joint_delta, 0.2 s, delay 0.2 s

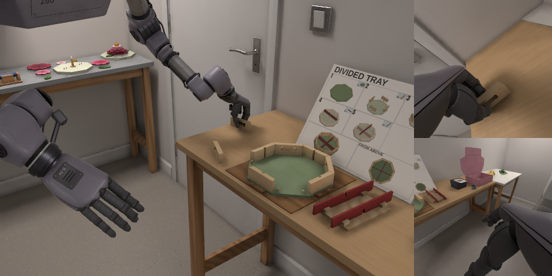R joints -18 12 130 31 -69 18, 379 -203 180, 0 50 -86, 100 0 0, 96, tips 15 -12 123, 26 105 124, 5 106 125, -16 106 122, -40 102 103. L joints -36 37 94 -10 -57 103, 213 575 19, 0 0 -100, -26 -97 0, 8, tips 15 -34 124, 21 -58 125, 5 -57 125, -11 -40 63, -27 -38 56. Torso joints 586. Base. Camera 879 -606 610, -51 74 -43, 82 57 -1

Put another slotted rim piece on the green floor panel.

Rt500500500i500500500r500500500 L444567598535448533492t503477491i499511496m500511494r500500496l500500498 B500500500
